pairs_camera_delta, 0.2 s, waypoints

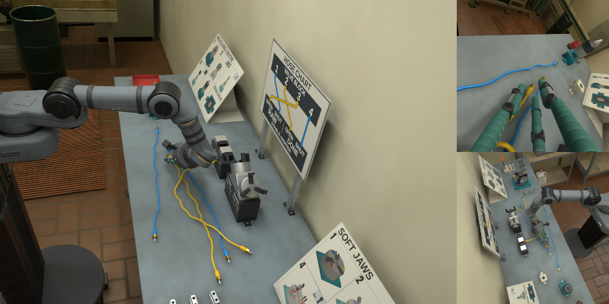R -229 10 1497, -50 0 87, -25 -96 -14, 36. Base. Camera 1025, 11 -77 -63

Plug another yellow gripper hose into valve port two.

position x=+0 y=+2 z=+14 rotation rx=-0.1 ry=+0.0 rz=-0.1 grip=-6 | base forward=+0 left=+0 turn_left=+0.0
